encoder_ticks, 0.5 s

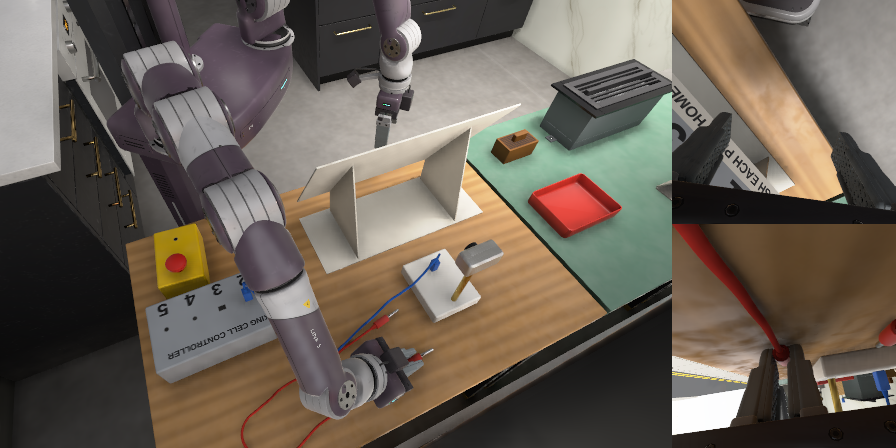R joints 39 85 0 54 -116 -59 50, 585 -390 19, 52 56 -64, -73 68 1, 13. L joints -15 24 26 105 0 25 15, 403 94 125, 0 0 -100, 0 100 0, 94. Torso joints 733. Base. Camera 512 -635 720, -18 57 -80, 95 32 1
2488,3020,2052,2658,726,1382,2620,13,1874,2316,2345,3245,2048,2335,2222,94,733,0,0,2048

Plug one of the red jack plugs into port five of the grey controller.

2489,2863,2093,2807,739,1441,2566,0,1874,2315,2345,3246,2048,2334,2221,94,733,0,0,2048
